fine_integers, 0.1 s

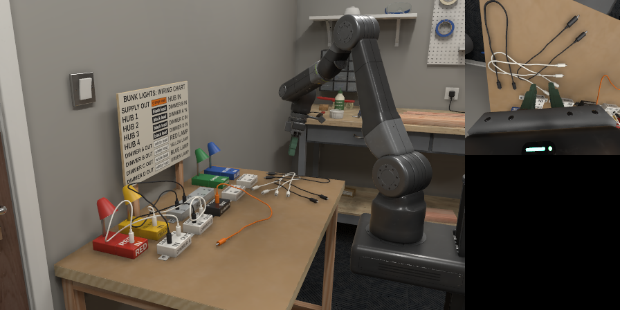R 456 -316 152, 14 13 -98, -33 94 8, 24. Base. Camera 81 1183 567, 37 -89 -27, -92 -38 -1
45572,-31552,15159,-4940,29354,1592,2416,0,0,0

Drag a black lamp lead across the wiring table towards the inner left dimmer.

41884,-35979,13521,-3255,30195,1040,3416,8,-16,2
